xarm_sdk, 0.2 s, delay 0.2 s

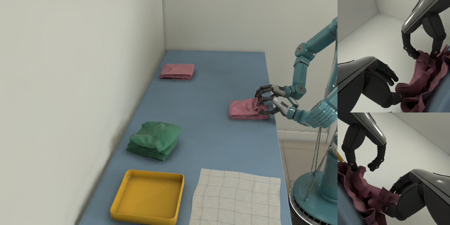R 472 -56 61, 87 18 -46, 40 30 87, 29, tips 15 24 124, 21 69 125, 5 68 125. L 471 56 61, 87 -17 -46, -40 30 -87, 29, tips 15 -25 124, 21 -69 125, 4 -68 125. Base. Camera 622 1625 966, 18 -84 -52, -98 -18 -4
right.set_servo_cartesian([472.3, -56.5, 60.8, 118.0, 11.1, 107.4])
right.set_gripper_position(261)
right.move_thumb(15.4, 24.5, 124.1)
right.move_index(20.9, 69.5, 125.0)
right.move_middle(4.5, 68.4, 125.1)
left.set_servo_cartesian([471.1, 56.3, 61.3, -118.0, 11.2, -107.1])
left.set_gripper_position(257)
left.move_thumb(14.9, -24.7, 124.2)
left.move_index(21.0, -69.1, 125.0)
left.move_middle(4.2, -68.3, 124.7)
base.move(0.0, 0.0, 0.0)

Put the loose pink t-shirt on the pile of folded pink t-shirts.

right.set_servo_cartesian([464.8, -56.6, 62.8, 117.9, 11.1, 107.4])
right.set_gripper_position(256)
right.move_thumb(15.4, 24.9, 124.3)
right.move_index(20.9, 68.4, 125.0)
right.move_middle(3.8, 68.8, 124.9)
left.set_servo_cartesian([463.9, 55.1, 63.8, -118.0, 11.2, -107.1])
left.move_thumb(15.3, -24.0, 124.4)
left.move_index(21.1, -69.1, 125.6)
left.move_middle(4.1, -68.2, 124.9)
base.move(0.2, 0.0, 0.0)
